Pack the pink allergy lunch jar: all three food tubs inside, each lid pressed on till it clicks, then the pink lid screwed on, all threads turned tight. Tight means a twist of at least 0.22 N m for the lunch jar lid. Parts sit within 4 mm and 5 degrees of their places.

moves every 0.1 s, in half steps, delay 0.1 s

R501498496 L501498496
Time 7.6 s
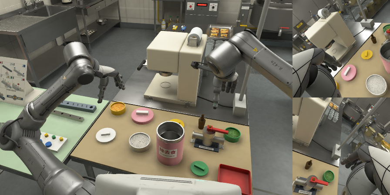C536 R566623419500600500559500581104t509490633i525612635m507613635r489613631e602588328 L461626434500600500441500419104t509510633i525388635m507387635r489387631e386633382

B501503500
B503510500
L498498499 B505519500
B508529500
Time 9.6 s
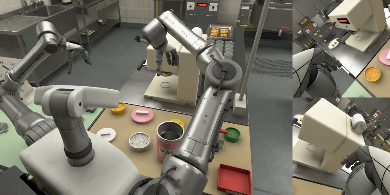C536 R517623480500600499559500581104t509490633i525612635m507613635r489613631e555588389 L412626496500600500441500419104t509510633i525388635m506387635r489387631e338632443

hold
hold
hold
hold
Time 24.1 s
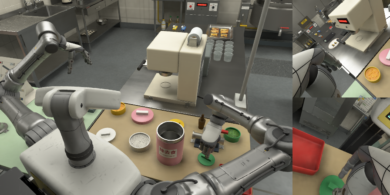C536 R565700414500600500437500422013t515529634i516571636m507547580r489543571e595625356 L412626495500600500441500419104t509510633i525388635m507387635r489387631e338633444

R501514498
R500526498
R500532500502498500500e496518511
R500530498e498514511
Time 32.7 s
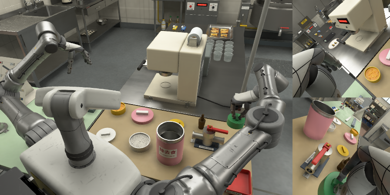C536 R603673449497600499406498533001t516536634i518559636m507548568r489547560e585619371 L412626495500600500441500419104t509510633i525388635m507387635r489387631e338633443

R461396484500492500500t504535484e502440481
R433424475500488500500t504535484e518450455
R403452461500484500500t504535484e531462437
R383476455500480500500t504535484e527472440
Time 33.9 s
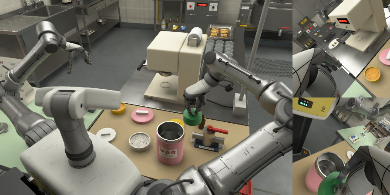C536 R541650429500600499400500495001t516536634i518559636m507548568r489547560e591594351 L412626495500600500441500419104t509510633i525388635m507387635r489387631e338633444

R395500463500480502500t504535484e485490524
R421506471500486502500t504535484
R450512479500490502500t504535484
R475512487t504535484
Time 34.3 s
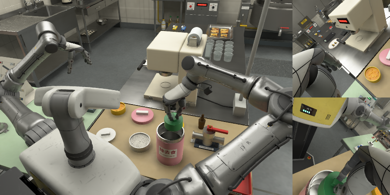C536 R522651422501600500401501483001t516536634i518559636m507548568r489547560e588591354 L412626495500600500441500419104t509510633i525388635m507387635r489387631e338633444

Rt504535484
Rt504535484
R500498498t504535484
Rt504535484
Rt504535484
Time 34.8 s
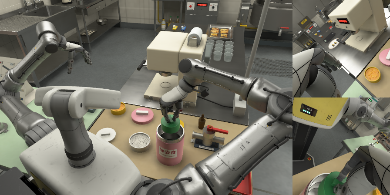C536 R520652421500600500402500482001t516536634i518559636m507548568r489547560e588592355 L412626495500600500441500419104t509510633i525388635m507387635r489387631e338633444

Rt504535484
R501498498t504535484
Rt504535484
Rt504535484
Rt504535484
Rt504535484
R500500498t504535484
R501504496502500500500t504535484
R501512496502500501500t504535484
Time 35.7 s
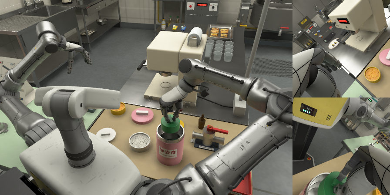C536 R520653422500600500402500482001t516536634i518559636m507548568r489547560e588592356 L412626495500600500441500419104t509510633i525388635m507387635r489387631e338633444

R503520495t504535484
R503530495t504535484
R501542496t504535484e504518507
R499552496t504535484e502520510
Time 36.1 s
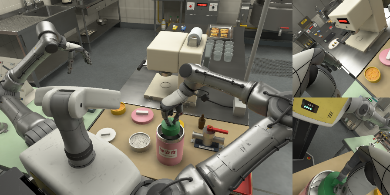C536 R521658421499600500402499482001t516536634i518559636m507548568r489547560e589595355 L412626495500600500441500419104t509510633i525388635m507387635r489387631e338633444

R499562496502500500500t504535484e505528511
R501570496t504535484e505536513
R501572496t504535484e505538513
R501570498t504535484e504540516
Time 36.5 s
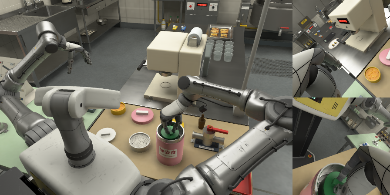C536 R520672421499600501402500482001t516536634i518559636m507548568r489547560e590600357 L412626495500600500441500419104t509510633i525388635m507387635r489387631e338633444

R500558498t504535484e503530512
R499548496t504535484e501526512
R501538496t504535484e500524510
R501534496t504535484e500526510
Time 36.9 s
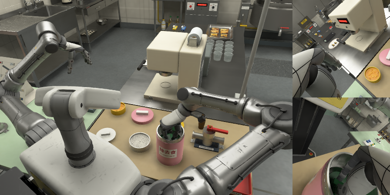C536 R520684421499600501402500482001t516536634i518559636m507548568r489547560e590606360 L412626495500600500441500419104t509510633i525388635m507387635r489387631e338633444

R501538498t504535484e500526510
R500544498t504535484e499528513
R500546498t504535484e498524511
R501540498t504535484e498526511
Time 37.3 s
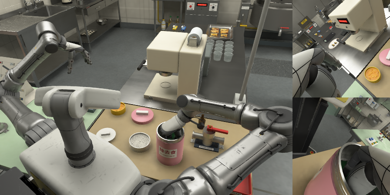C536 R520692421499600501402500482001t516536634i518559636m507548568r489547560e591611361 L412626495500600500441500419104t509510633i525388635m507387635r489387631e338633444

R501528496t504535484e499518506
R501518496t504535484e499516506
Rt504535484e499508504
Rt504536484
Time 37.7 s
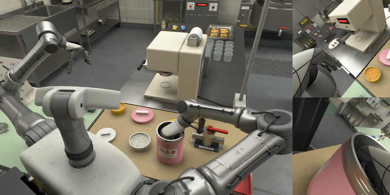C536 R521698421499600501402500482001t516536634i518559636m507548568r489547560e591615362 L412626495500600500441500419104t509510633i525388635m507387635r489387631e338633444

R500502498t504535484
Rt504535484
Rt504536484
Rt504536484 Li499500500m500507500r500502500
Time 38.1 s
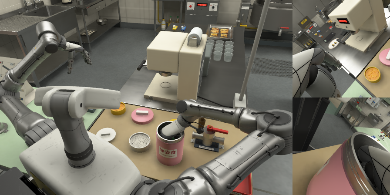C536 R520698422499600501402499482002t516536634i518559636m507548568r489547560e591615362 L412626495500600500441500419104t509510633i525388635m507387635r489387631e338633444

Rt504536484 Li496500500m499528494r499521500
Rt504536484 Li493500500m499554474r499555485
Rt504536484 Li493500500m500555451r500563458
Rt504536484 Lm501533457r501544444
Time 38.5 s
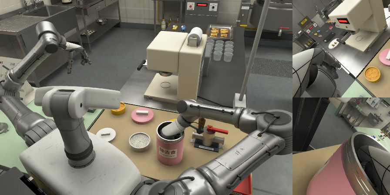C536 R521698422499600501402499482002t516536634i518559636m507548568r489547560e591615362 L412626495500600500441500419084t509510633i520388635m506432619r487428625e338633444

Rt504536484 Lm501511476r502515457
Rt504536484 Lm501502492
Rt504536484 Lm500501494r501500494
Rt503528489i505471486 Lr500500498
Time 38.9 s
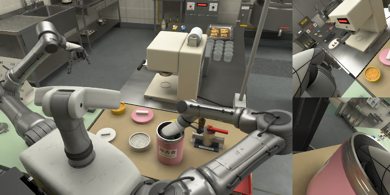C536 R520698422499600501402499482002t516536634i518559636m507548568r489547560e591615362 L412626495500600500441500419074t509510633i517388634m507453584r489456573e338633444

Rt501510497i502490496
R499500496t500499500i500501500
R499498496
Ri499501500
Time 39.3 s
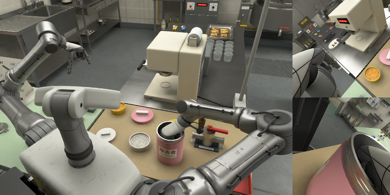C536 R520698422499600501402499482004t516533634i518560636m507548568r489547560e591615362 L412626495500600500441500419073t509510633i517388634m506453580r489456571e338633444

Rt500500499i500501500
Rt500498500i500503500
Rt499495499i499509499m500499503r500499503
Rt499494500i498512499m500500505r500499506
Ri498508499m500497506r500499506
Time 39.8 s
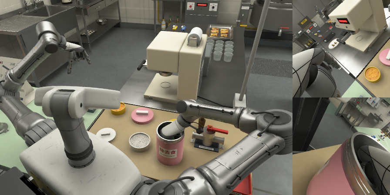C536 R520698421499600501402500482008t515532634i518563636m507548568r489547561e590615362 L412626495500600500441500419073t509510633i517388634m506453580r489456571e338633444

Rm500499507r500499506
Rt499494500i499507501m500501505r500498505
Rt500496501m500501505r500498504
R501498496500500502500t500501500i500503501
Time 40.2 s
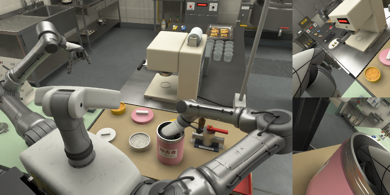C536 R520698422500600501402500482008t515531634i517565634m507547576r489545569e590615363 L412626495500600500441500419073t509510633i517388634m506453580r489456571e338633444

Rt500507499i500497499m500500501r500500499
Rt501513496i501490497m500500496r500500497
Rt501510498i501492498
R500498498t499496501i499507502m499500502r500500502
